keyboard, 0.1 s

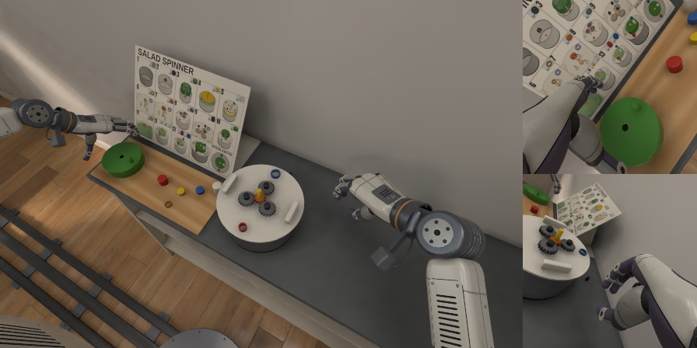R 177 555 289, -18 94 30, -48 -35 81, 27, tips 15 26 124, 24 68 126, 6 68 125, -9 40 66, -21 39 60. L -472 662 547, 0 100 0, -81 0 -59, 96, tips 15 33 110, 21 -125 111, 4 -126 112, -12 -127 108, -30 -122 87. Base. Camera 753, -2 83 55, 100 2 0

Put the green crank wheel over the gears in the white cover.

R> x1
